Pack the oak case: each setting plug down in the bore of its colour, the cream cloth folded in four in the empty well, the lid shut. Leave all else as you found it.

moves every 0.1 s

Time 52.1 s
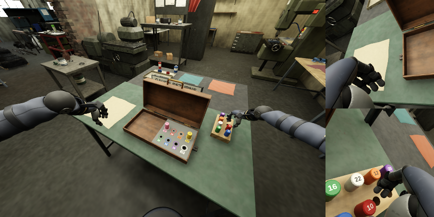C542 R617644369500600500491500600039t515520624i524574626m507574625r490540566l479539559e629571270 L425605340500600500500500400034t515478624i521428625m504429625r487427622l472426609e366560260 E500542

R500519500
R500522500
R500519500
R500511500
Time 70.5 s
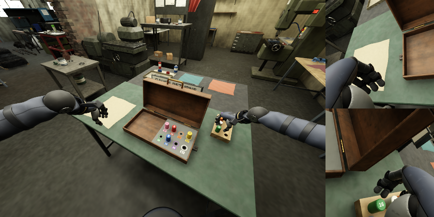C542 R592635357500600500467500594040t515519625i524574625m506574625r490540566l479539560e633565265 L425604340500600500500500400034t515478624i521428625m504429625r487427622l472426609e366560260 E500542

R517518530e488507524
R510527517e490508518
R505520506
hold
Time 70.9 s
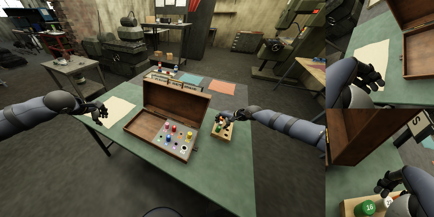C542 R597644365500600499466501594040t515519625i524574625m506574625r490540566l479539560e629568272 L425605340500600500500500400034t515478624i521428625m504429625r487427622l472426609e366560259 E500542

hold
hold
R500510500
R499519501
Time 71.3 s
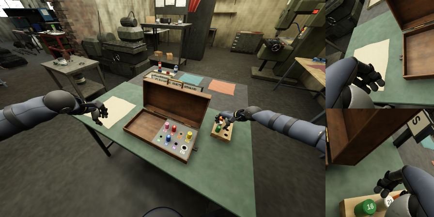C542 R597644366500600500466500594040t515519625i524574625m506574625r490540566l479539560e628568273 L425604340500600500500500400034t515478624i521428625m504429625r487427622l472426609e366560260 E500542

R499522501 L500500500
R500519500
R501511499
hold
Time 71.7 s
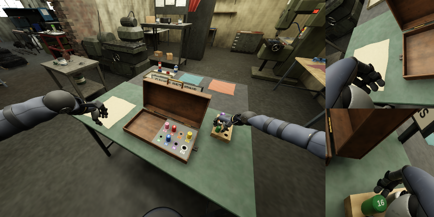C542 R597653366500600500466500594040t515519625i524574625m506574625r490540566l479539560e627572274 L425604340500600500500500400034t515478624i521428625m504429625r487427622l472426609e366560259 E500542

hold
Rt500505500i500497500m500496500 L500500500
Rt500506500i500496500m500495500
Rm500495500
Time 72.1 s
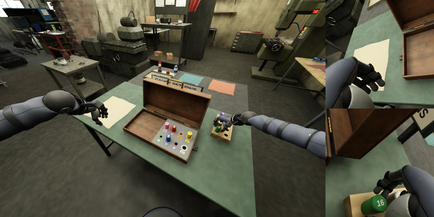C542 R597653366500600500466500594035t515522625i524572625m506572625r490540566l479539560e627572274 L425604340500600500500500400034t515478624i521428625m504429625r487427622l472426609e366560260 E500542

Rt500505500i500496500m500495500
Rt500505500i500496500m500495500
Rt500505500m500495500
Rt500499500i500496501m500499500
Rt501505499i499499500m500498499
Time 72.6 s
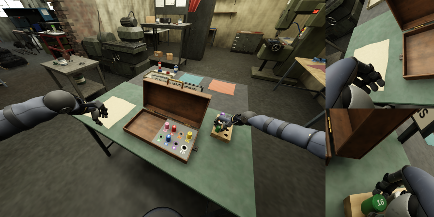C542 R598653366500600500466500594026t515526625i524567626m506566626r490540566l479539560e627572274 L425604340500600500500500400034t515478624i521428625m504429625r487427622l472426609e366560260 E500542

Rt501514497i499496499m500495498r500501498l500500498
Rt502521493i499493497m500492496r500500497
R500498500t501518495m500492497r500500497l500500497
R500484500t501517495i499491498m500490497r500500497
R499466499r500500497l501501498
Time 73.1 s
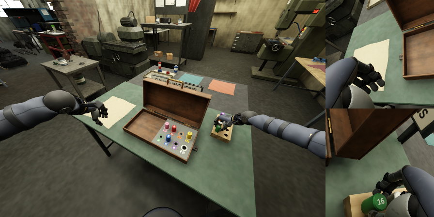C542 R597651366500600500466500594022t515529624i524567625m507566625r490540562l479540556e627571273 L425604340500600500500500400034t515478624i521428625m504429625r487427622l472426609e366560259 E500542

R498455496t502518495r500500497l501501498
R494453490t502520494i498490497m499489496r500500497l500501498
R487463478l500500498e511483481
R480476466r500501497l500500498
